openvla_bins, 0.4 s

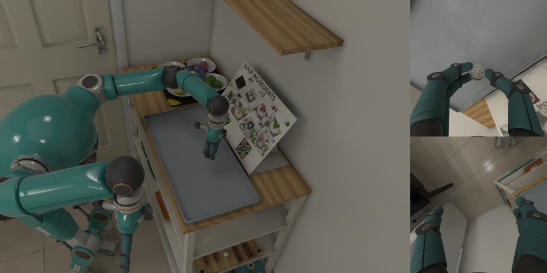R -164 240 785, -6 72 70, 15 -68 72, 126, tips 0 -75 146, 12 74 147, -12 74 147. L 31 62 1310, -7 72 69, 42 -61 67, 20, tips 0 19 145, 12 -18 146, -12 -19 146. Base. Camera 1039, 7 -72 -69

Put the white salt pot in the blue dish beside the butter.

128 128 128 128 128 128 255 128 128 128 128 128 128 128 128 128 120 70 174 128 130 129 12 128 128 128 128 128 128 128 128 128 128 128 128
